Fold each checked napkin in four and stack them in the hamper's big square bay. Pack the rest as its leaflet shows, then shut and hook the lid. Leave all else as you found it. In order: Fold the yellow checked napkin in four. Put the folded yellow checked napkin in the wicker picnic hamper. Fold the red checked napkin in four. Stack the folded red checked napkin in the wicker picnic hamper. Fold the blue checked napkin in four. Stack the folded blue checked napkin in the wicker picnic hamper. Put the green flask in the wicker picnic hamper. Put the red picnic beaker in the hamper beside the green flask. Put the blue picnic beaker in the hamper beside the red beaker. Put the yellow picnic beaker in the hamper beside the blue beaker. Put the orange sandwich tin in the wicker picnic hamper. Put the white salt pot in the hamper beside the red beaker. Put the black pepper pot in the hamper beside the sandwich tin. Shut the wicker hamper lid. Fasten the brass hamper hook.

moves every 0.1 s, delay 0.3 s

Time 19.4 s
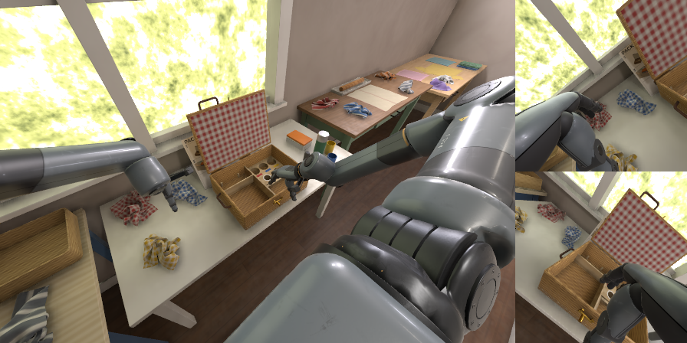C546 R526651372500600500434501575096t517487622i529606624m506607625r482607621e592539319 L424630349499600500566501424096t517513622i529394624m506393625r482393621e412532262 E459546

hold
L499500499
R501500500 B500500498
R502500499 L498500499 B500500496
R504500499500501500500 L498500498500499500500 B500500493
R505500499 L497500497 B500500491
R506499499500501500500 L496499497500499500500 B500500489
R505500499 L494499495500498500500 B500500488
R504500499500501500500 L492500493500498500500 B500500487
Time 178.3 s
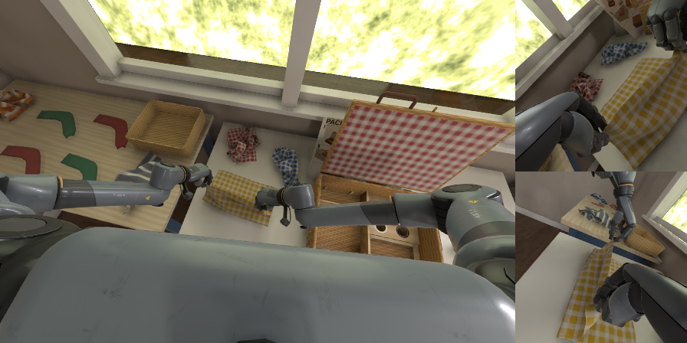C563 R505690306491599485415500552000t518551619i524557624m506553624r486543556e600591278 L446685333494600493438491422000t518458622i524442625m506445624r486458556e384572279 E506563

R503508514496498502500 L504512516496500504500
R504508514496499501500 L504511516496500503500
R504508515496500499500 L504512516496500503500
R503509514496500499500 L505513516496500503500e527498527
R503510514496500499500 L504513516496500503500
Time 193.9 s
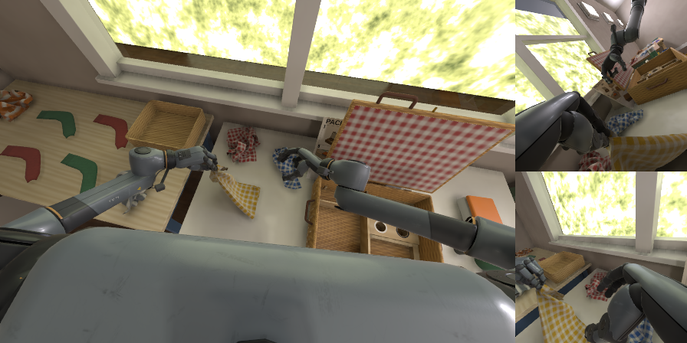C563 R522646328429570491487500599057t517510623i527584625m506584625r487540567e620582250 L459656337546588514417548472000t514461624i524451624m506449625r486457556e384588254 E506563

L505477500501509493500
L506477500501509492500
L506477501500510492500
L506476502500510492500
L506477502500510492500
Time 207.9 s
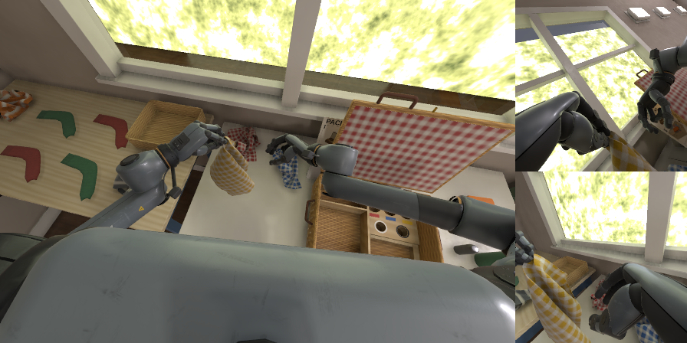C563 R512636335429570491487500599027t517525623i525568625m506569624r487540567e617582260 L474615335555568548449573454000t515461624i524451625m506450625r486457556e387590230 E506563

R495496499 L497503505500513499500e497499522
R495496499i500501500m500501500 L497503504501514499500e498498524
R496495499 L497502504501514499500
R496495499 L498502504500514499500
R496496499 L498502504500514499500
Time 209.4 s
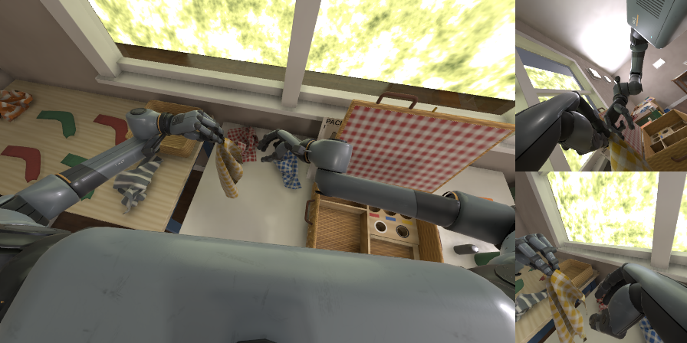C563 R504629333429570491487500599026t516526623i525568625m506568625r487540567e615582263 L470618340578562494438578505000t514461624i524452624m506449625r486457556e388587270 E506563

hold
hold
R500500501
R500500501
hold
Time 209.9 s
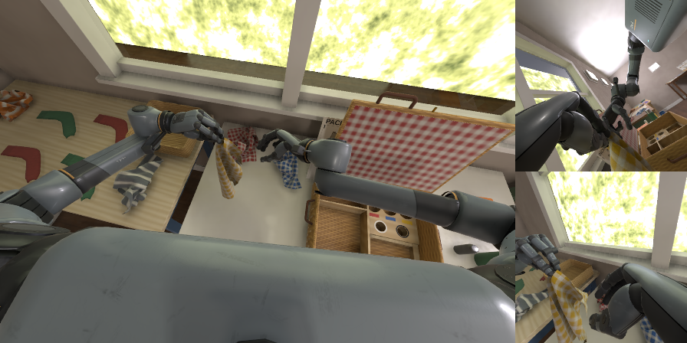C563 R504628333429570491487500599026t516526623i525568625m506568625r487540567e615582263 L470619340578562492438578506000t514461624i524452624m506449625r486457556e388587271 E506563

hold
hold
hold
hold
hold
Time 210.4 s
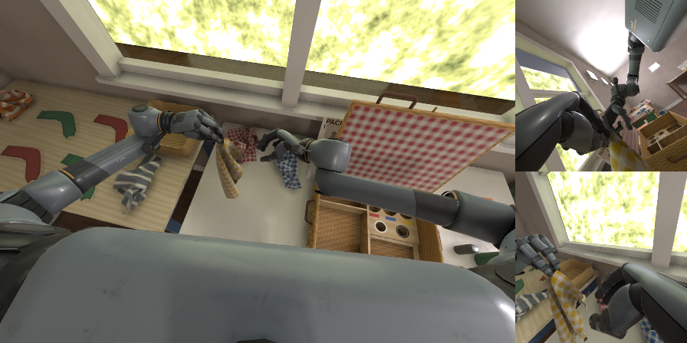C563 R504628333429570491487500599026t516526623i525568625m506568625r487540567e615582263 L470619340578562492438578506000t514461624i524452624m506449625r486457556e388587271 E506563

hold
hold
hold
hold
hold
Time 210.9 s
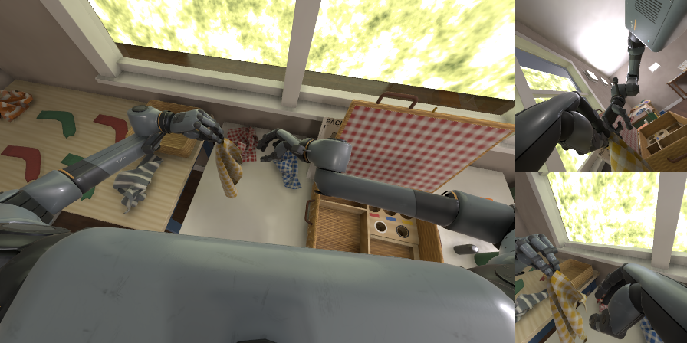C563 R504628333429570491487500599026t516526623i525568625m506568625r487540567e615582263 L470619340578562492438578506000t514461624i524452624m506449625r486457556e388587271 E506563

hold
hold
hold
hold
hold
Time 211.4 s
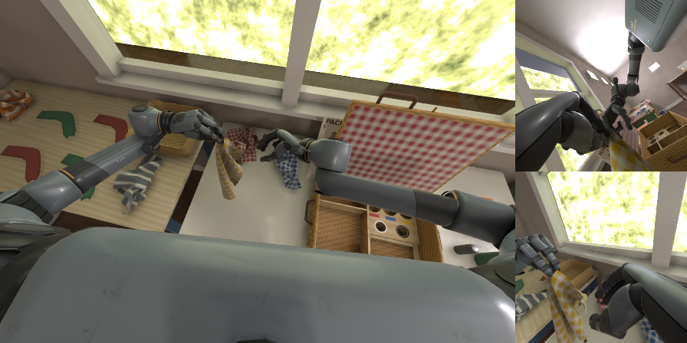C563 R504628333429570491487500599026t516526623i525568625m506568625r487540567e615582263 L470619340578562492438578506000t514461624i524452624m506449625r486457556e388587271 E506563

hold
hold
hold
hold
hold
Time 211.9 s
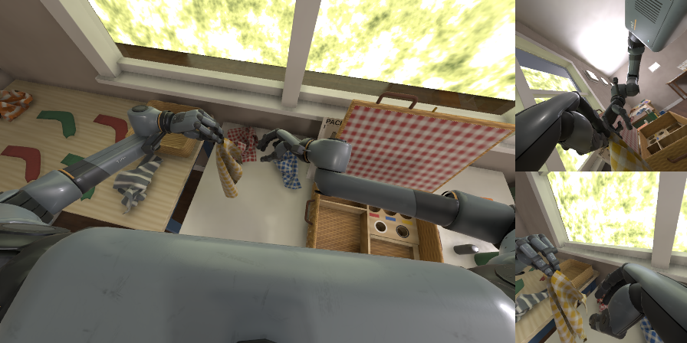C563 R504628333429570491487500599026t516526623i525568625m506568625r487540567e615582263 L470619340578562492438578506000t514461624i524452624m506449625r486457556e388587271 E506563

hold
R496508500500506502500t500503500i500497500m500497500e493518490
R492515500501512504500t501504499i500498499m500498499e483538478
R490517500501514505500t501514497i499493498m500494498r500500498
R490517500501514505500t500501500i500499500m500499500r500500499
R490517500501515504500t501508498i500496499m500496499r500500499
R490517500501515504500t500495502i500502501m500500501r500500501
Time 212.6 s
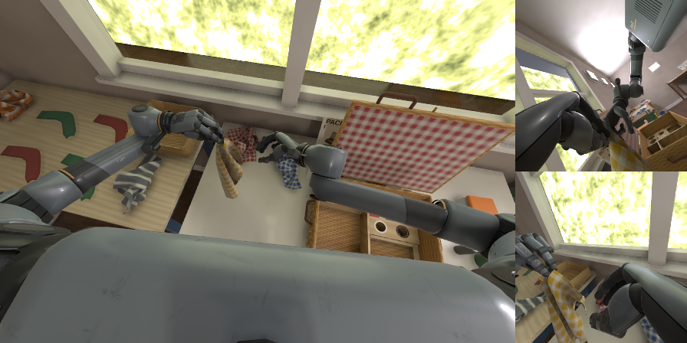C563 R502632333427568498496499600022t517528623i525566625m506566624r487540567e612590259 L470619340578562492438578506000t514461624i524452624m506449625r486457556e388587271 E506563

R490517500501514504500t500502500i500499500m500499500
R490517500501514505500t501510497i500495499m500495498r500500498
R489517500501514505500t500497501i500500501m500500501r500500501e457523468
R489517500501514504500r500500501e455518470
R489516500501514504500t499491502i500503501e452514470
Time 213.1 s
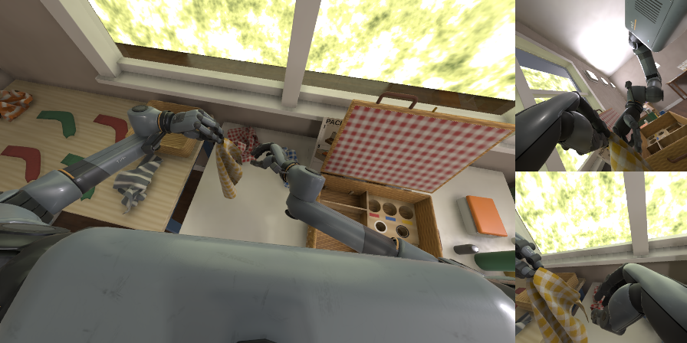C563 R497640335424562519523499597014t517533623i525564624m506563624r487540566e594611242 L470619340578562492438578506000t514461624i524452624m506449625r486457556e388587271 E506563

R490516500501513504500e453510473
R494510500501509502500e471505484
R498503500501503501500e490501494
hold
hold
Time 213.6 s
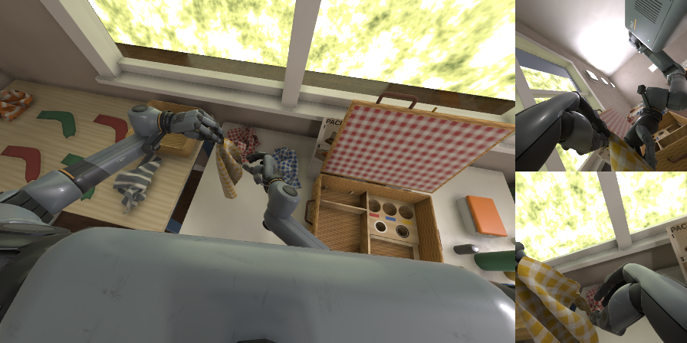C563 R492649336427555540548500588016t517530623i525563625m506563625r487540567e570620226 L470619340578562492438578506000t514461624i524452624m506449625r486457556e388587271 E506563

hold
hold
R499499499
R499499499
hold
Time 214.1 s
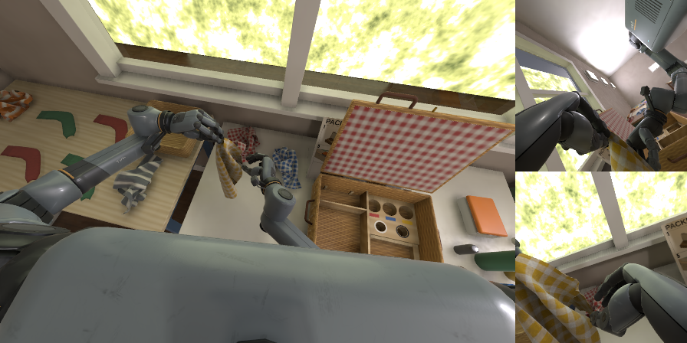C563 R491650336427554542550500586017t517530623i525563625m506563625r487540567e567620224 L470619340578562492438578506000t514461624i524452624m506449625r486457556e388587271 E506563

hold
hold
hold
hold
hold
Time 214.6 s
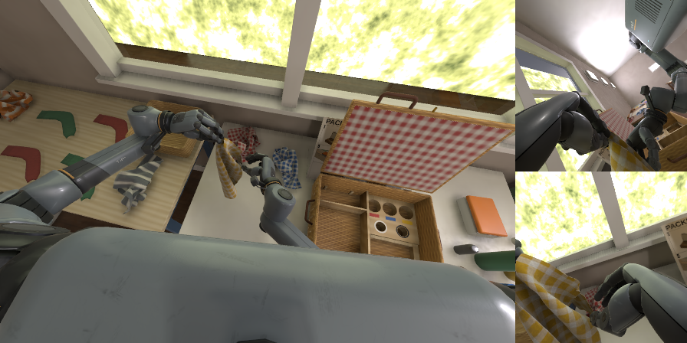C563 R491650336427554542550500587017t517530623i525563625m506563625r487540567e567620224 L470619340578562492438578506000t514461624i524452624m506449625r486457556e388587271 E506563

hold
hold
hold
hold
hold
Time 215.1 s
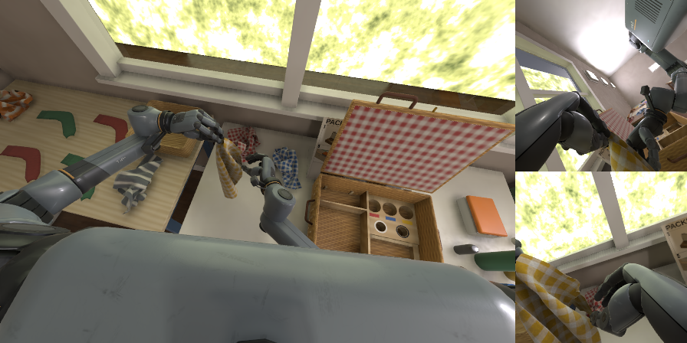C563 R491650336427554542550500587017t517530623i525563625m506563625r487540567e567620224 L470619340578562492438578506000t514461624i524452624m506449625r486457556e388587271 E506563

hold
hold
hold
hold
hold
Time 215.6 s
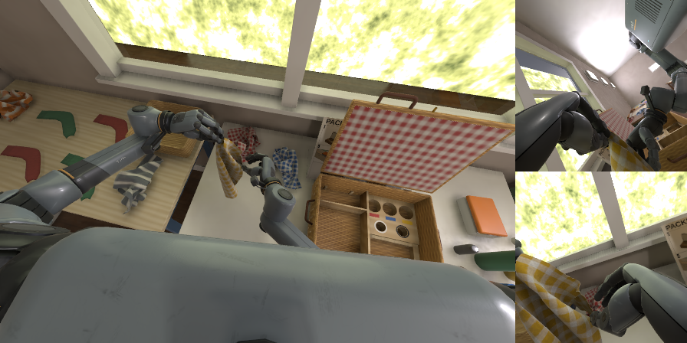C563 R491650336427554542550500587017t517530623i525563625m506563625r487540567e567620224 L470619340578562492438578506000t514461624i524452624m506449625r486457556e388587271 E506563

hold
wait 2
R498503505t500499500i500502500m500502500
R495507510
R493508511e494502513
R492508509e498502514
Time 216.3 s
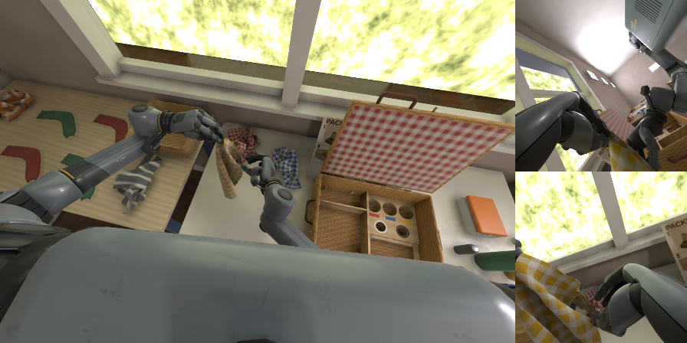C563 R491650336427554542550500587017t517530623i525563625m506563625r487540567e567620224 L470619340578562492438578506000t514461624i524452624m506449625r486457556e388587271 E506563

R492508507e499502514
R492507506e498501512
R492506505e495501509
R492506504
R494504502
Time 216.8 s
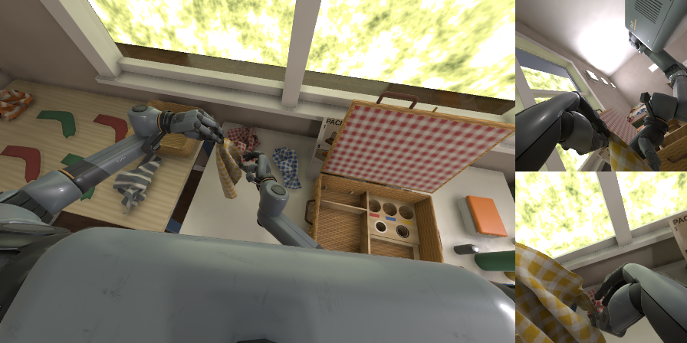C563 R488654340427554542550500587019t517529623i525565625m506565625r487540567e565621230 L470619340578562492438578506000t514461624i524452624m506449625r486457556e388587271 E506563

hold
hold
hold
hold
hold
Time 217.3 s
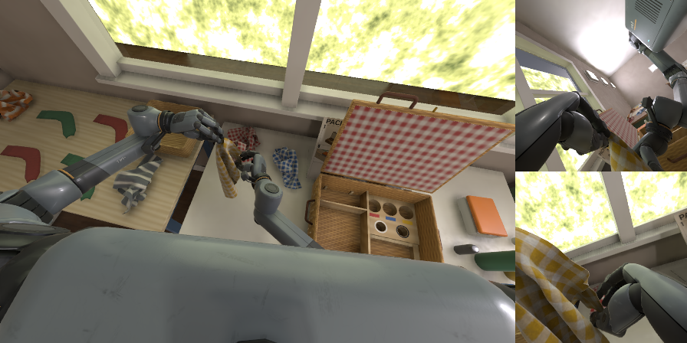C563 R484657343427554542550500587019t517529623i525565625m506565625r487540567e562622233 L470618340578562492438578506000t514461624i524452624m506449625r486457556e388587271 E506563

R501500500
hold
R501500500
hold
hold
